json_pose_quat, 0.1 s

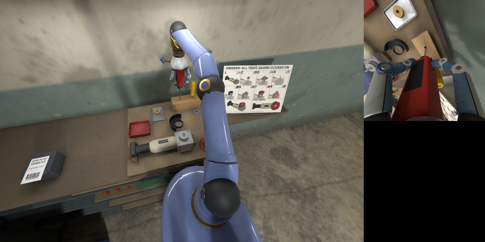R 657 -19 225, -4 0 -100, 50 -87 -2, 38, tips 0 -28 145, 20 13 144, -25 16 146. Base. Head -14 52. Camera 14 133 694, 60 -15 -78, -25 -97 0
{"arm": {"position": [0.657, -0.019, 0.225], "rotation": [0.004, -0.966, -0.260, 0.020], "gripper": 0.038, "thumb": [0.000, -0.028, 0.145], "index": [0.020, 0.013, 0.144], "middle": [-0.025, 0.016, 0.146]}, "base": [0.000, 0.000, 0.000], "head": [-0.250, 0.901]}

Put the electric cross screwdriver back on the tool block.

{"arm": {"position": [0.656, -0.019, 0.221], "rotation": [0.004, -0.966, -0.259, 0.020], "gripper": 0.024, "thumb": [0.000, 0.003, 0.128], "index": [-0.014, -0.008, 0.118], "middle": [0.013, -0.009, 0.119]}, "head": [-0.252, 0.900]}
